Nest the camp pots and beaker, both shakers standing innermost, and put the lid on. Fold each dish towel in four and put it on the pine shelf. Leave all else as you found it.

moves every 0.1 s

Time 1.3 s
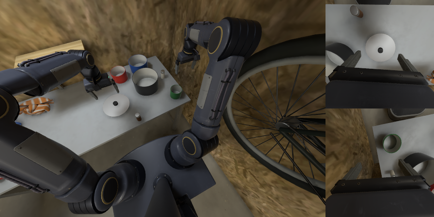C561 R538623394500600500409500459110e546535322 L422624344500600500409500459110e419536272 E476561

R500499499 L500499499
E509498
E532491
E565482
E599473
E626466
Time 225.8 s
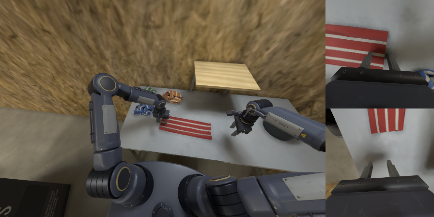C551 R608647326500600500521500598042e621557256 L502677360510599498403510521044e442568333 E508552

L499499499
hold
hold
hold
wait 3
L500500499
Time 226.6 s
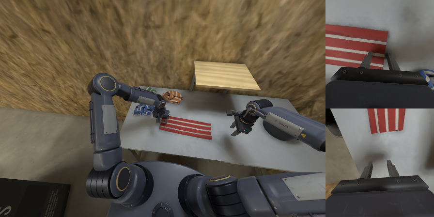C551 R608647326500600500521500598042e621557256 L502677359510599498403511521044e442568333 E508552

L500502499500500500491
hold
hold
hold
L501501499500500499490
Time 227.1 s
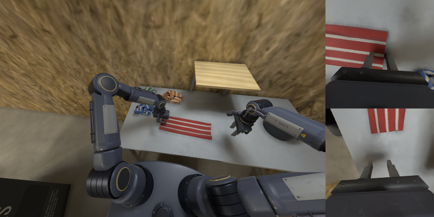C551 R608647327500600500521500598042e621557256 L502677360510600498403510521028e443568333 E508552

hold
L500501499500500499490
hold
L499501499
L500502499
L500502499500500500492
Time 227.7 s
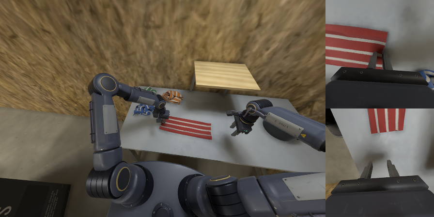C551 R608647327500600500521500598042e621557256 L502677360510599498403510521017e443568334 E508552

hold
L499502499500500500495
L499502499500500500495
L498503498
hold
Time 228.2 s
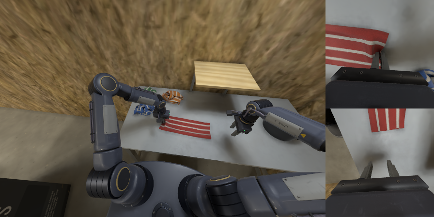C551 R608648327500600500521500598042e621557256 L502677360510599498403511521004e443568334 E508552

L498502499
hold
hold
L498502499500500500500
hold
hold
hold
hold
hold
hold
hold
hold
hold
hold
hold
hold
hold
hold
hold
hold
hold
hold
L498503499
hold
L498502499
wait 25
R502498498 L499502499
R506497497 L499500498
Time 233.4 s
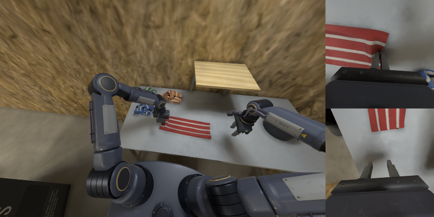C551 R609647326500600500521500598042e621557256 L502677360511599498403511521004e443568333 E508552

R512494494 L500497498
R518492491 L502494498
R523491489 L504490498500500501500
R525491489 L506487498
R526490489 L509485498501500502500
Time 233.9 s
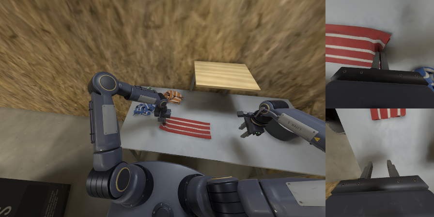C551 R618644323500600500521500598042e620555250 L504673359510600498403510521003e444566332 E508552

R526490488 L511485497501500503500
R526490488 L512483496501500503500
R525491489 L512483496501500503500
R524491489 L513482496501500503500
R522492490 L513483496500500503500
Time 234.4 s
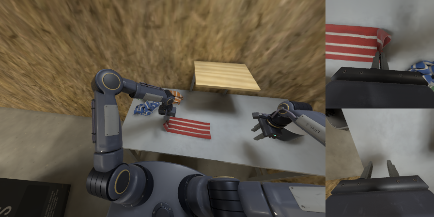C551 R632639317500600500521500598042e619554244 L511664357504600499402504521003e450561330 E508552

R517493492 L513483496500500503500
R510495494 L514483495501500503500
L515484495501500502500
L516485495
R499499500 L517487495500500501500
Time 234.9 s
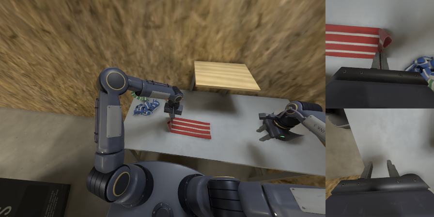C551 R636638315500600500521500598042e619554243 L519656356500600500402500521003e456558328 E508552

L518488495e511502501
L518488495e511502501
L518487496
L518487495
L519487495
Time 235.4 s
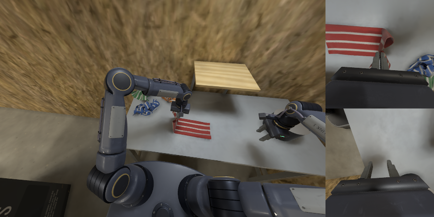C551 R636638315500600500521500598042e619554243 L529650354499600500402499521003e462558328 E508552

L517488495
L515489495
L511492496
L507495497
L502497499
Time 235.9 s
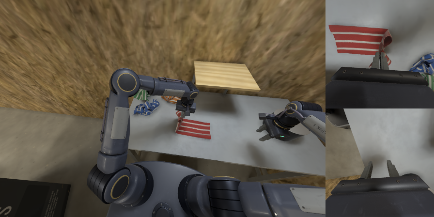C551 R636638315500600500521500598042e619554243 L535646352499600500402499521003e467557327 E508552

hold
hold
hold
hold
hold
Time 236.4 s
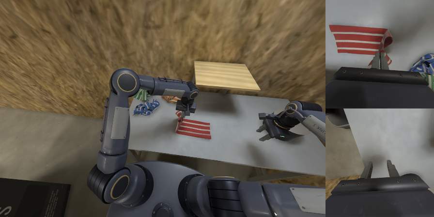C551 R636638315500600500521500598042e619554243 L535646352499600500402499521003e467557327 E508552

hold
hold
hold
hold
hold
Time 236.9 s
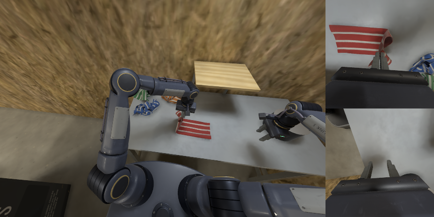C551 R636638315500600500521500598042e619554243 L535646352499600500402499521003e467557327 E508552

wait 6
L497500500 B500498500
L494500500 B500496500
L493499500 B500493500
L491499500 B500491500
L489499501 B500490500
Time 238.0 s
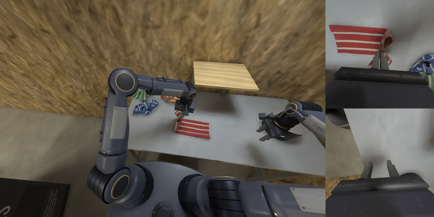C551 R637638315500600500521500598042e619554243 L533646352499600500402499521003e466557326 E508552

L487500501 B500488500
L485499501 B500487500
L484499501 B500485500
L484499501 B500484500
L482499502 B500483500
